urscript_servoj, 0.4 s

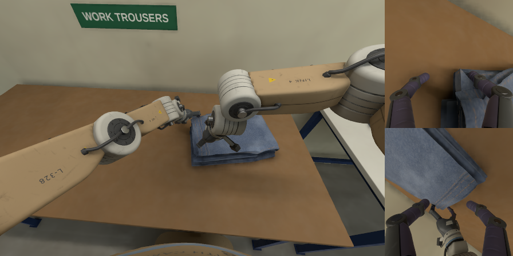R joints 96 1 -103 95 -72 -27 44, 460 -37 962, 50 10 -86, -66 69 -30, 70, tips 0 -45 146, 0 42 147. L joints 73 -16 -143 16 -20 11 -97, 648 51 854, 61 -22 -77, 15 -91 38, 75, tips 0 46 146, 0 -45 147. Torso joints 548. Base. Head 3 49. Camera 98 4 1415, 66 4 -75, 6 -100 0
servoj([1.6683, 0.0242, -1.7990, 1.6518, -1.2582, -0.4626, 0.7743]) # right
rq_move(113) # right
set_thumb([0.000, -0.045, 0.146]) # right
set_index([0.000, 0.042, 0.147]) # right
servoj([1.2822, -0.2829, -2.4957, 0.2786, -0.3562, 0.1833, -1.6874]) # left
rq_move(104) # left
set_thumb([0.000, 0.046, 0.146]) # left
set_index([0.000, -0.045, 0.147]) # left
set_torso([0.548])
set_base([0.000, 0.000, 0.0000])
set_head([0.0577, 0.8482])

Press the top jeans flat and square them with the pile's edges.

servoj([1.7544, -0.0336, -1.9397, 1.8169, -1.2362, -0.5014, 0.7172]) # right
rq_move(136) # right
set_thumb([0.000, -0.038, 0.146]) # right
set_index([0.000, 0.036, 0.147]) # right
servoj([1.2864, -0.2801, -2.4812, 0.2903, -0.3685, 0.1736, -1.7028]) # left
rq_move(111) # left
set_thumb([0.000, 0.043, 0.146]) # left
set_base([0.000, 0.000, 0.0002])
